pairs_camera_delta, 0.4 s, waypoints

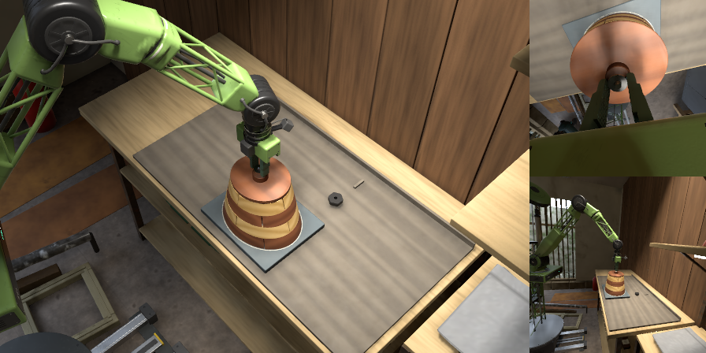R -13 -16 1505, 2 64 77, 67 56 -49, 29. Base. Camera 1372, -2 -64 -77

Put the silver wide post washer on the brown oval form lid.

position x=+0 y=+6 z=+7 rotation rx=+0.2 ry=-0.1 rz=+0.3 grip=-9 | base forward=+0 left=+0 turn_left=+0.0
